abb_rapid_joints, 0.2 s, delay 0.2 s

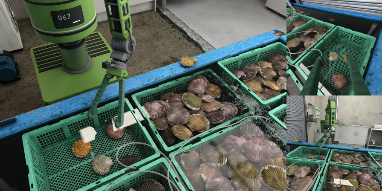R joints -17 72 101 -107 40 -11, 687 -19 461, 45 -50 -74, -75 -67 1, 106. Torso joints 40. Camera 1275 -131 1222, -61 30 -73, 45 90 0
MoveAbsJ [-16.6,72.3,100.6,-107.2,39.8,-10.5], vmax, fine, tool0;
g_MoveTo 105.7;
Set_torso [39.8];

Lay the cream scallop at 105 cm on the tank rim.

MoveAbsJ [-10.2,82.7,84.0,-100.3,38.8,-19.7], vmax, fine, tool0;
